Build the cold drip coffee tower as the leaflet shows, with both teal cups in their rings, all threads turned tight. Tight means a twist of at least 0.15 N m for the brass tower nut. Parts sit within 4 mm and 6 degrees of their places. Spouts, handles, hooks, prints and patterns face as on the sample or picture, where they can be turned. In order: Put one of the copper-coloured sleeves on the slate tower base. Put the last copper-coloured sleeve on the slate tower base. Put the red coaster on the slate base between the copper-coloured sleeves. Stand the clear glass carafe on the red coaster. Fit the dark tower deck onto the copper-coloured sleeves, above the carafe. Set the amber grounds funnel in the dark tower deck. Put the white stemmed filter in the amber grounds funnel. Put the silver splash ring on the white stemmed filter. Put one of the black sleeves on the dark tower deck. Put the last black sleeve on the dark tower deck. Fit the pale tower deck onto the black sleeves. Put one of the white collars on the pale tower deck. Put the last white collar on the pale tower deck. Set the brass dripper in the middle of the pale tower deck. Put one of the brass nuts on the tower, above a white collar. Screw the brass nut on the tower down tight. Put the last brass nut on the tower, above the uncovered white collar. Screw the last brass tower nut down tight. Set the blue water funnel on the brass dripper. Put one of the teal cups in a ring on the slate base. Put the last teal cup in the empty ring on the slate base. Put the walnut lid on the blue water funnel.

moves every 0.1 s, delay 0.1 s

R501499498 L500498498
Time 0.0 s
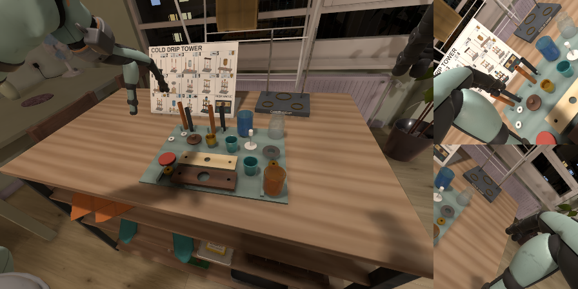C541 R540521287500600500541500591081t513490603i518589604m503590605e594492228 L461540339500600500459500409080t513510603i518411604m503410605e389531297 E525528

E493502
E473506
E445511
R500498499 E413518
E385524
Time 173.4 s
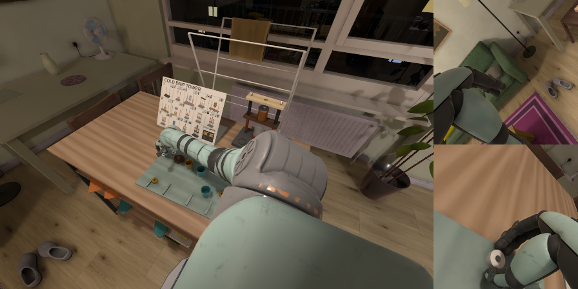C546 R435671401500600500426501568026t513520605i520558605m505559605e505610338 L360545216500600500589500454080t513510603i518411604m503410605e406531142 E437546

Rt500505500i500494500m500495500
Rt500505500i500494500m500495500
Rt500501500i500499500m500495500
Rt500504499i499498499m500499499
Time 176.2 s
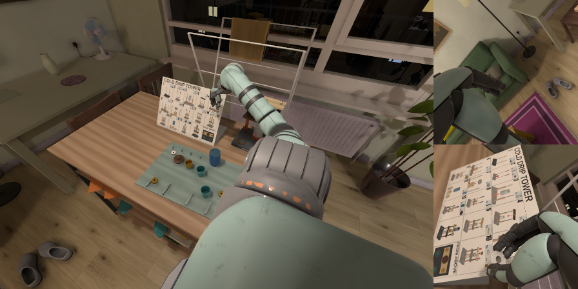C546 R503615426500600500453500588015t513525604i520552606m506554605e552594347 L359545217500600500589500454080t513510603i518411604m503410605e405531142 E437546

R545473515500506500500
R545475515500506499500e509485504
R546477516500507499500
R546480516500507500500
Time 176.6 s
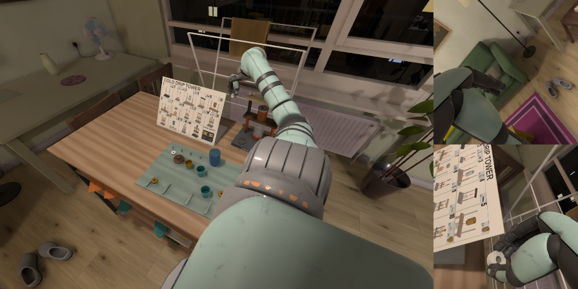C546 R523604433499600499461500592015t513525604i520552606m506554605e557586348 L359545217500600500589500454080t513510603i518411604m503410605e405531142 E437546

R544484515501506499500
R536495512501505499500
R527504508501504499500
R515506504
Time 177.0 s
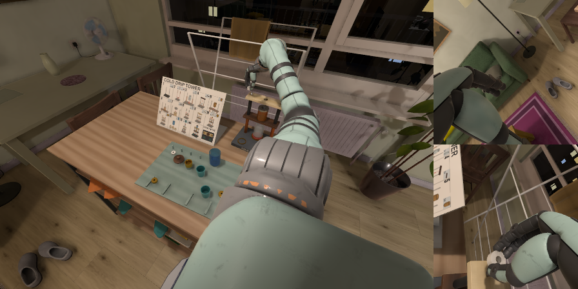C546 R540600439499600500469500595015t513525604i520552606m506554605e560580350 L359545217500600500589500454080t513510603i518411604m503410605e405531142 E437546

R505505501500501499500
R501502500
hold
hold
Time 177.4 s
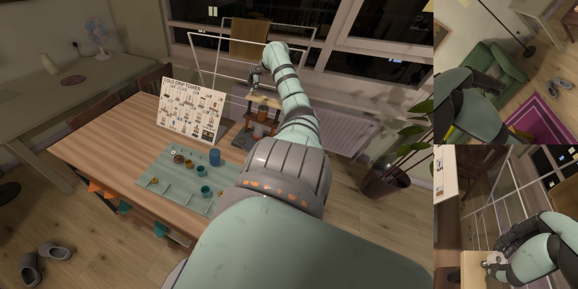C546 R543602440500600500470500595015t513525604i520552606m506554605e560580350 L359545217500600500589500454080t513510603i518411604m503410605e405531142 E437546

R500498498
hold
R500500498
R499501498
R499502498
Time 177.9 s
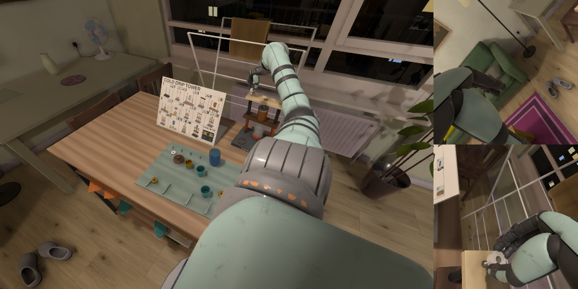C546 R543603440500600500470500595015t513525604i520552606m506554605e560581349 L359545217500600500589500454080t513510603i518411604m503410605e405531142 E437546

R500503498
R500503499
R500503499
R500503498
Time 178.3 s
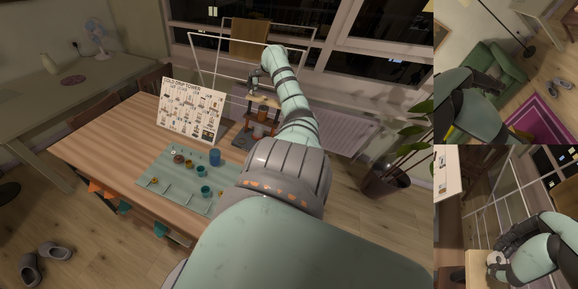C546 R542605440500600500470500595015t513525604i520552606m506554605e560582349 L359545217500600500589500454080t513510603i518411604m503410605e405531142 E437546

R500503498
R500503499
R500503499
R500502498
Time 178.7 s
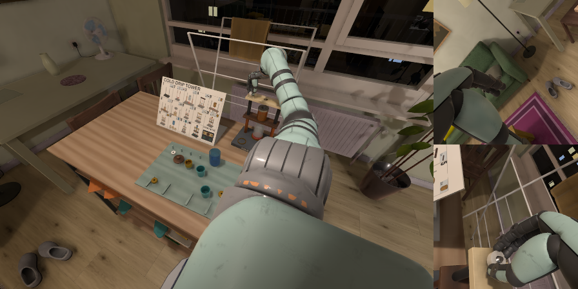C546 R542607440500600500470500596015t513525604i520552606m506554605e559583349 L359545217500600500589500454080t513510603i518411604m503410605e405531142 E437546

R500501498
R501500498
hold
hold
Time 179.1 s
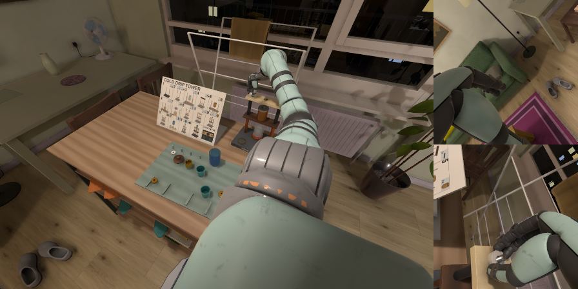C546 R542609440500600500470500595015t513525604i520552606m506554605e560583348 L359545217500600500589500454080t513510603i518411604m503410605e405531142 E437546

R500498499t501506499i499496499
Rt500502500i500499500m500499500
R500497498t500499500i500501500m500501500
Ri500501500m500502500
R500497499t500498500i500502500m500502500
R500495499t500498500i500503500m500502500
R499489498t500495500i500507500m500505500
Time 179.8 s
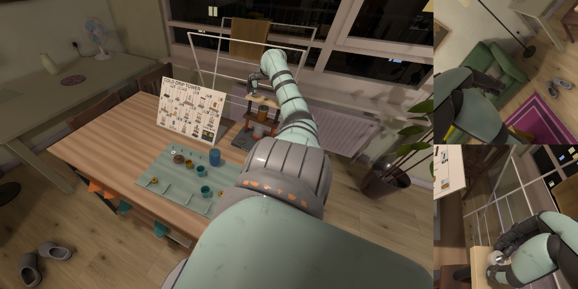C546 R542608440500600500470500595020t512523605i520554606m506556605e559583348 L359545217500600500589500454080t513510603i518411604m503410605e405531142 E437546

R495486496500499500500t500493500i500509500m500507500
R482491492500494500500
R469498487500490500500
R460506483500487501500
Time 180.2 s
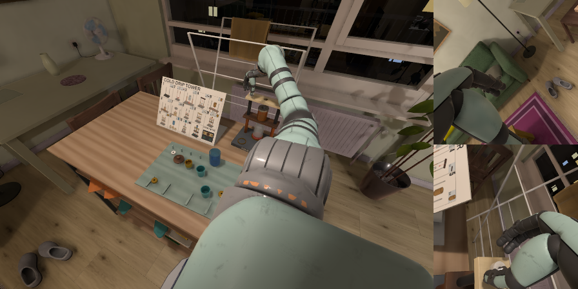C546 R537605438500600500465500594034t512517605i520563606m506563605e559583349 L359545217500600500589500454080t513510603i518411604m503410605e405531142 E437546

R455512482500486501500
R454516481500485500500
R454518481500485501500
R454520481500486501500
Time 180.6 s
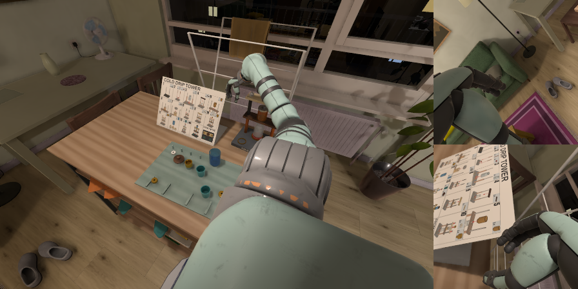C546 R517611430501600500446500584035t512516605i520563606m506563605e557589347 L359545217500600500589500454080t513510603i518411604m503410605e405531142 E437546

R455521481500486501500e482517498
R456522482500485501500e479517498
R455522482500485501500
R456523482500486500500
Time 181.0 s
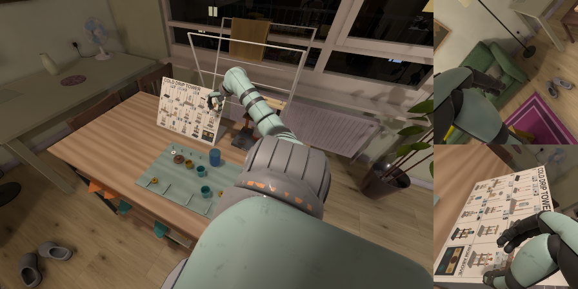C546 R497622423500600500429500570035t512516605i520563606m506563605e549596346 L359545217500600500589500454080t513510603i518411604m503410605e405531142 E437546

R457523482500487500500
R458524482500487501500
R458525482499486501500
R459526483499486501500
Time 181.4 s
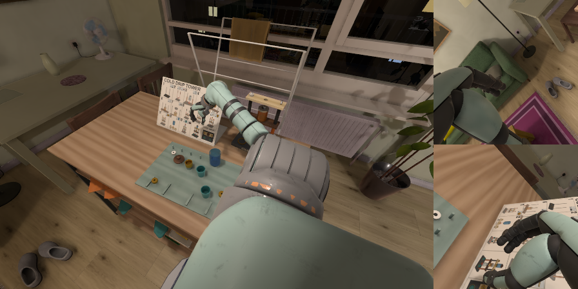C546 R478633416500600500416500554035t512516605i520563606m506563605e540602346 L359545217500600500589500454080t513510603i518411604m503410605e405531142 E437546

R460527484500487501500
R461529484501488500500
R462531484501488500500
R464533485500488500500
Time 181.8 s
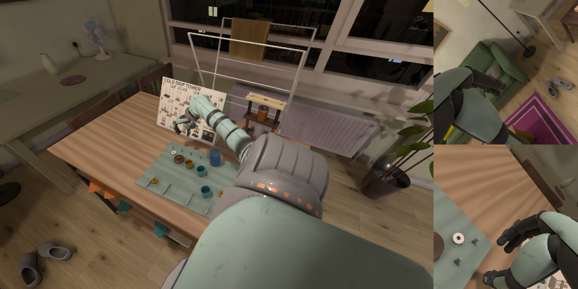C546 R460646409500600500407500536035t512516605i520563606m506563605e528605345 L359545217500600500589500454080t513510603i518411604m503410605e405531142 E437546

R469533487500490500500
R478529490500493501500
R487524494500496501500
R494515496500498500500
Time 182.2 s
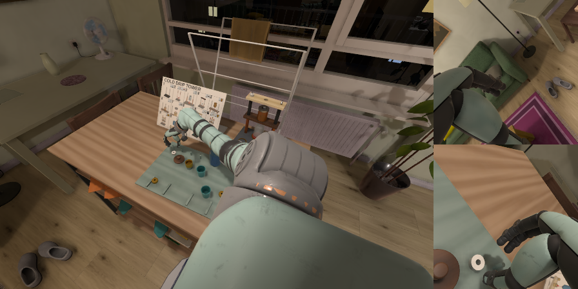C546 R448661404500600499403500523035t512516605i520563606m506563605e515607344 L359545216500600500589500454080t513510603i518411604m503410605e406531142 E437546

R499507498
R500502499
hold
hold
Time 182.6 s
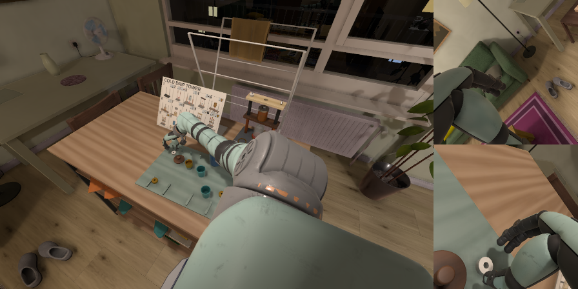C546 R446664404500600499403500522035t512516605i520563606m506563605e511606343 L360545216500600500589500454080t513510603i518411604m503410605e406531142 E437546

R502504500501500500500
R502509500
R502511500
R501511500
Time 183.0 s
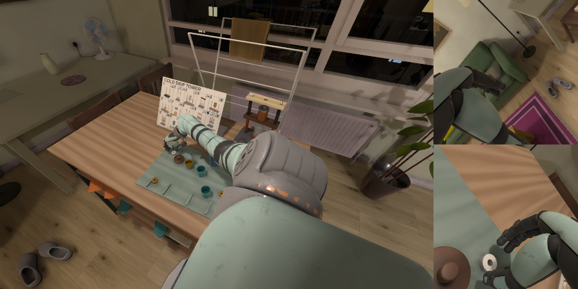C546 R447667404500600500403500522035t512516605i520563606m506563605e510606343 L359545216500600500589500454080t513510603i518411604m503410605e406531142 E437546

R501508500
R501504499
hold
R501499499
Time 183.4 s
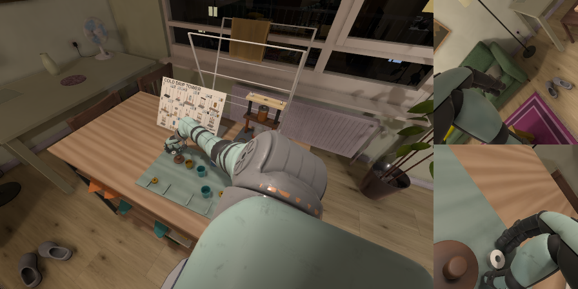C546 R447671404500600500403500522035t512516605i520563606m506563605e508606343 L359545216500600500589500454080t513510603i518411604m503410605e406531142 E437546

Rt500505500i500494500m500497500
Rt500507500i500492500m500495500
Ri500492499m500495500
Rt500506500i500492499m500494500
Rt500505500i500493500m500494500
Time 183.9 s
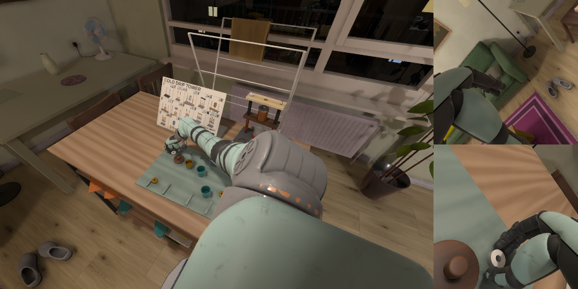C546 R447671404500600500403500522024t512521605i520556606m506559605e508606343 L359545216500600500589500454080t513510603i518411604m503410605e406531142 E437546

Rt500505500m500494500
Rt501500500i499500500m500494500
Rt501505499i499497499m500499499
Rt501510497i499495498m500498498
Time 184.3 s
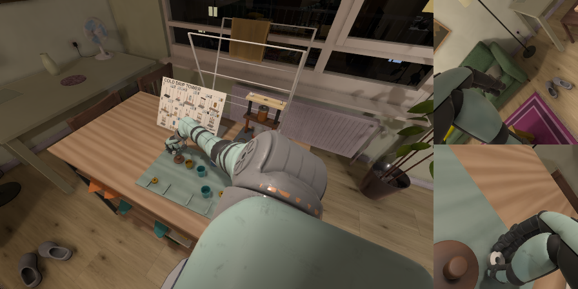C546 R447671404500600500403500522017t512523605i520552606m506553606e508606343 L359545216500600500589500454080t513510603i518411604m503410605e406531142 E437546

hold
hold
Rm499496499
hold
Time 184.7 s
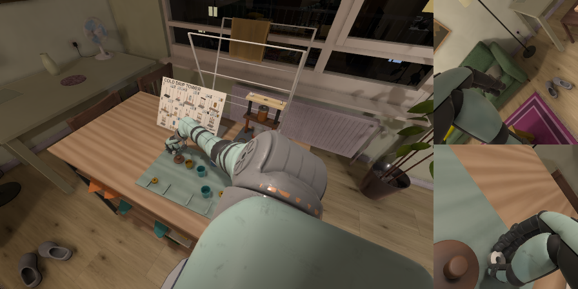C546 R447671404500600500403500522015t512525605i520551606m506554605e508606343 L359545216500600500589500454080t513510603i518411604m503410605e406531142 E437546

hold
R502489500
R505479500i499495499
R516469501500503500500
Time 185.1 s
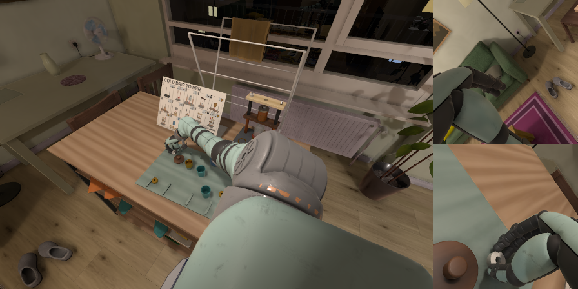C546 R447670404500600500403500522015t512525605i520551606m505554605e509606343 L359545216500600500589500454080t513510603i518411604m503410605e406531142 E437546

R527461503500506500500e534507497
R536460504500508501500
R540462505500510501500
R542464506499510500500
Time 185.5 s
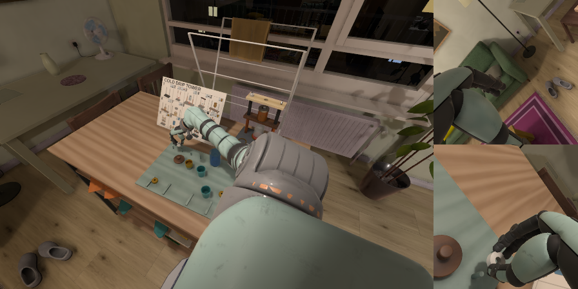C546 R457655406500600501405500530015t512525605i520551606m505553605e523609342 L360545216500600500589500454080t513510603i518411604m503410605e406531142 E437546

R543466506499510500500
R544468506500510500500
R544469506500510500500
R545470506499511500500
